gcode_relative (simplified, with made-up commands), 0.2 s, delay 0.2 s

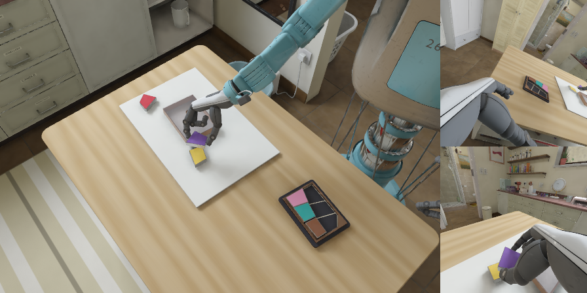R 409 -476 897, 60 5 -80, 9 -100 0, 26, tips 15 18 124, 15 75 125, 7 44 65. L 308 70 939, -21 -85 -49, -93 2 36, 96, tips 15 12 123, 21 -106 124, 4 -106 125. Base. Camera 879 -169 1667, -50 -26 -82, -46 89 0

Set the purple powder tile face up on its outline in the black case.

T1 G91 G1 X-0.5 Y17.4 Z-0.3 A-0.2 B0.1 C8.0 S11.2
